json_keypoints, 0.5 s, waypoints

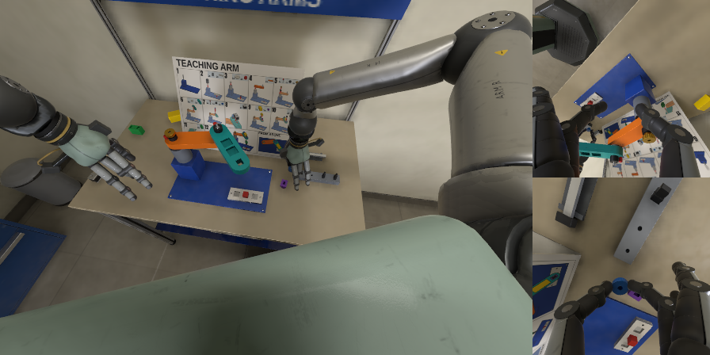R 479 -198 889, 0 0 -100, -98 -18 0, 19, tips 0 -21 144, 23 78 145, 0 16 146, -23 81 144. L 473 270 1072, 10 -26 -96, 93 38 0, 40, tips 0 30 145, 23 -100 131, 0 -28 147, -23 -100 131. Base. Camera 121 -14 1482, 49 -11 -86, -22 -98 0
{"right": {"points": [478.0, -197.3, 1009.3, 497.9, -194.2, 889.4, 459.2, -201.1, 889.2], "thumb": [0.0, -21.2, 144.1], "index": [23.0, 78.4, 145.1], "middle": [0.0, 15.9, 145.7], "ring": [-23.0, 80.7, 144.4]}, "left": {"points": [460.4, 301.2, 1187.0, 500.5, 281.5, 1071.7, 445.0, 259.0, 1071.8], "thumb": [0.0, 29.6, 145.5], "index": [23.0, -100.3, 131.2], "middle": [0.0, -28.0, 147.0], "ring": [-23.0, -100.3, 131.2]}, "base": [0.0, 0.0, 0.000]}

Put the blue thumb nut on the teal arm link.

{"right": {"points": [505.8, -118.5, 1168.8, 517.7, -114.5, 1048.8, 494.1, -120.9, 1048.8], "thumb": [0.0, -5.9, 138.4], "index": [23.0, 78.0, 145.3], "middle": [0.0, -5.4, 136.2], "ring": [-23.0, 80.2, 144.7]}, "left": {"points": [460.3, 301.8, 1186.9, 500.6, 282.0, 1071.6, 444.9, 259.4, 1071.7], "thumb": [0.0, 29.8, 145.4], "index": [23.0, -103.3, 128.3], "middle": [0.0, -28.1, 146.9], "ring": [-23.0, -103.3, 128.3]}, "base": [0.0, 0.1, 0.000]}
